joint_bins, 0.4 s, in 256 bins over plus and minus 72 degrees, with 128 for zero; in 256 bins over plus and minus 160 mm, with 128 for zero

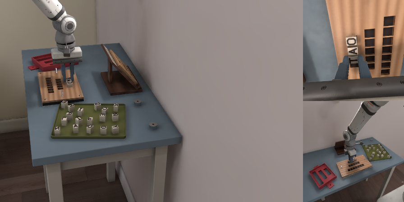R joints -23 30 114 0 36 113, 500 190 895, 0 0 -100, -100 -1 0, 19. Torso joints 496. Base. Camera 368 -1226 1596, 28 82 -49, 95 -30 5

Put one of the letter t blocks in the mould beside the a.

128 128 128 128 128 127 78 128 128 128 128
